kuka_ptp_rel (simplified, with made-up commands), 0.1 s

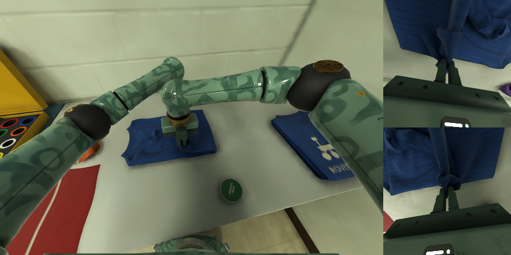R joints 105 5 -102 91 123 -94 102, 451 37 901, -1 0 -100, 21 -98 0, 7. L joints 84 7 -67 58 89 -111 -86, 657 76 901, 23 6 -97, -21 98 0, 8. Torso joints 269. Base. Head 0 49. Camera 174 -1 1301, 66 0 -75, 0 -100 0

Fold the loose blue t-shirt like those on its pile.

R: PTP_REL {A1 -0.01, A2 -0.23, A3 -0.02, A4 -0.26, A5 0.08, A6 -0.07, A7 -0.01}
R: GRIP(7.4)
L: PTP_REL {A1 -0.05, A2 0.16, A3 0.05, A4 0.09, A5 0.01, A6 0.07, A7 -0.10}
L: GRIP(5.0)
SET_base({forward -4.2, left 23.1, turn_left 0.09})
